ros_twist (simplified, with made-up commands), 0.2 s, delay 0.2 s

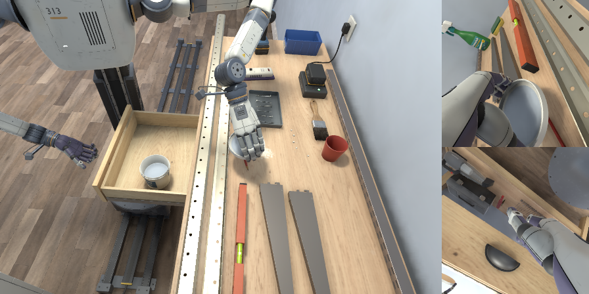R 184 -123 764, 32 89 32, 10 30 -95, 0, tips 64 95 80, 23 80 105, 5 84 111, -13 78 106, -32 69 91. L 429 439 976, 6 30 -95, -100 7 -4, 96, tips 15 15 121, 21 -111 121, 4 -111 123, -12 -104 122, -28 -103 103. Base. Camera 922 226 1602, -61 16 -78, 21 98 4

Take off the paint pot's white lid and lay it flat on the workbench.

right_twist: {linear: {x: 0.000, y: 0.000, z: 0.000}, angular: {x: 0.00, y: 0.00, z: 0.00}}
right_gripper: {position: 0.000}
right_thumb: {thumb_x: 0.000, thumb_y: 0.000, thumb_z: 0.000}
right_index: {index_x: 0.000, index_y: 0.000, index_z: 0.000}
right_middle: {middle_x: 0.000, middle_y: 0.000, middle_z: 0.000}
right_ring: {ring_x: 0.000, ring_y: 0.000, ring_z: 0.000}
right_little: {little_x: 0.000, little_y: 0.000, little_z: 0.000}
left_twist: {linear: {x: 0.000, y: 0.000, z: 0.000}, angular: {x: 0.00, y: 0.00, z: 0.00}}
left_gripper: {position: 0.096}
left_thumb: {thumb_x: 0.000, thumb_y: 0.000, thumb_z: 0.000}
left_index: {index_x: 0.000, index_y: 0.000, index_z: 0.000}
left_middle: {middle_x: 0.000, middle_y: 0.000, middle_z: 0.000}
left_ring: {ring_x: 0.000, ring_y: 0.000, ring_z: 0.000}
left_little: {little_x: 0.000, little_y: 0.000, little_z: 0.000}
cmd_vel: {linear: {x: 0.023, y: -0.005}, angular: {z: -0.47}}
